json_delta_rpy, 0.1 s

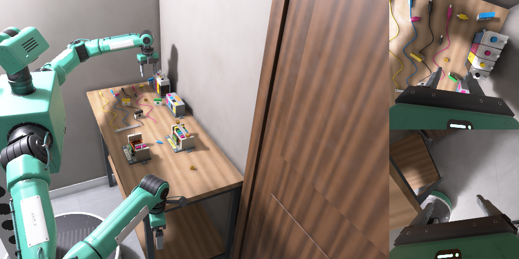R 440 -404 32, 0 0 -100, 0 -100 0, 110. L 567 585 161, 0 0 -100, 97 24 0, 61. Base. Camera 353 -1123 961, 23 79 -57, 97 -26 3

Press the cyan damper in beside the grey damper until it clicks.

{"left": {"position": {"x": 6.4, "y": 25.7, "z": 0.5}, "rotation": {"roll": -0.1, "pitch": -0.1, "yaw": 3.7}}}
